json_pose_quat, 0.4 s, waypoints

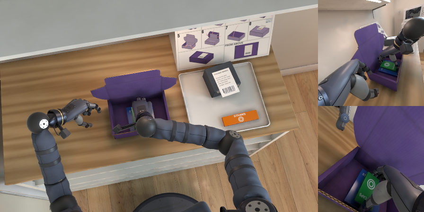R 550 13 836, 0 0 -100, 100 -5 0, 90, tips 15 -10 124, 21 95 125, 4 96 125, -13 95 122, -27 90 109. L 556 183 932, -19 -40 -90, -68 71 -18, 29, tips 15 -17 125, 15 -77 125, 6 -44 74, -10 -40 66, -21 -39 59. Base. Camera 152 39 2115, 31 -9 -95, -25 -97 1
{"right": {"position": [0.550, 0.013, 0.836], "rotation": [0.001, -0.724, -0.690, 0.000], "gripper": 0.090, "thumb": [0.015, -0.010, 0.124], "index": [0.021, 0.095, 0.125], "middle": [0.004, 0.096, 0.125], "ring": [-0.013, 0.095, 0.122], "little": [-0.027, 0.090, 0.109]}, "left": {"position": [0.556, 0.183, 0.932], "rotation": [0.162, 0.346, -0.910, 0.158], "gripper": 0.029, "thumb": [0.015, -0.017, 0.125], "index": [0.015, -0.077, 0.125], "middle": [0.006, -0.044, 0.074], "ring": [-0.010, -0.040, 0.066], "little": [-0.021, -0.039, 0.059]}, "base": [0.000, 0.000, 0.000]}

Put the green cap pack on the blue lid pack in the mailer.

{"right": {"rotation": [0.002, -0.724, -0.690, 0.000], "gripper": 0.093, "thumb": [0.015, -0.012, 0.123], "index": [0.021, 0.098, 0.125], "middle": [0.004, 0.098, 0.125], "ring": [-0.013, 0.098, 0.122], "little": [-0.028, 0.091, 0.108]}, "left": {"position": [0.556, 0.183, 0.933], "gripper": 0.028, "thumb": [0.015, -0.016, 0.125], "index": [0.015, -0.076, 0.125]}}
